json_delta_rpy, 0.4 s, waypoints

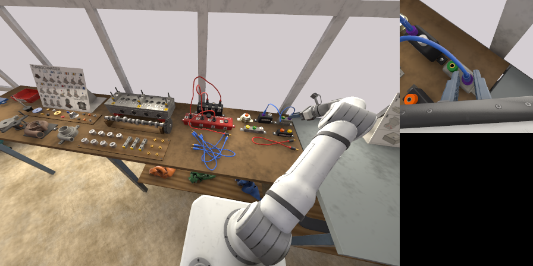R 735 -315 83, 46 47 -75, 71 -70 0, 23. Base. Head 10 50. Camera 0 164 672, 63 11 -77, 17 -98 0

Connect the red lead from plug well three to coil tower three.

{"arm": {"position": {"x": -7.6, "y": -8.5, "z": 13.0}, "rotation": {"roll": 0.1, "pitch": 0.0, "yaw": 0.0}}, "base": {"forward": 0.1, "left": 0.0, "turn_left": 0.0}, "head": {"pan": -0.1, "tilt": 0.0}}
